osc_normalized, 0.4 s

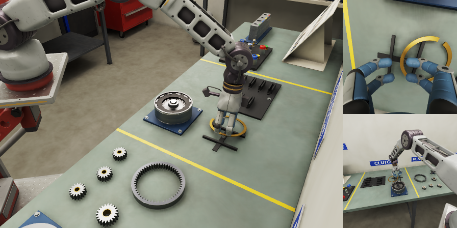R 857 -276 920, -8 -9 -99, 49 86 -12, 26, tips 19 -22 130, 18 20 130, -18 20 130, -18 -20 130. Base. Camera 586 -927 1524, 11 78 -62, 99 -15 -1

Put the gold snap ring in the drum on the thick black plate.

[0.004, 0.007, -0.025, 0.000, 0.000, 0.000, 0.60, 0.000, -0.007, 0.006, 0.000, 0.028, 0.014, 0.000, 0.028, 0.014, 0.000, -0.028, 0.014, 0.000, 0.000, 0.000]
